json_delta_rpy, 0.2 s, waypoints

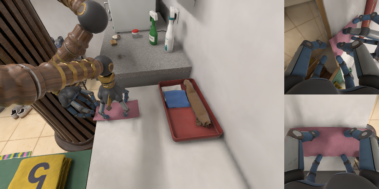R 525 -89 840, 0 0 -100, -94 34 1, 114, tips 0 -67 179, 67 0 179, 0 67 179, -67 0 179. L 389 -134 830, 76 6 -65, 40 74 54, 53, tips 0 36 179, 37 0 179, 0 -36 179, -36 0 179. Base. Camera 834 -444 1419, -26 62 -74, 94 33 -5

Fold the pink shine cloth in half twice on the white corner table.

{"right": {"position": {"x": -0.7, "y": 0.0, "z": -2.7}, "rotation": {"roll": -0.2, "pitch": -0.1, "yaw": 0.0}, "grip": 0.59, "thumb": {"thumb_x": 0.0, "thumb_y": -0.1, "thumb_z": 0.0}, "index": {"index_x": -1.0, "index_y": 1.0, "index_z": 0.0}, "middle": {"middle_x": -0.7, "middle_y": 0.9, "middle_z": 0.2}, "ring": {"ring_x": 0.6, "ring_y": 0.8, "ring_z": 0.2}}, "left": {"position": {"x": 1.6, "y": 0.3, "z": -3.7}, "rotation": {"roll": -0.1, "pitch": 0.1, "yaw": -0.1}, "thumb": {"thumb_x": 0.0, "thumb_y": 0.1, "thumb_z": 0.0}, "index": {"index_x": 0.1, "index_y": 0.0, "index_z": 0.0}, "middle": {"middle_x": 0.0, "middle_y": -0.1, "middle_z": 0.0}, "ring": {"ring_x": -0.1, "ring_y": 0.0, "ring_z": 0.0}}, "base": {"forward": 0.1, "left": 0.1, "turn_left": 0.0}}
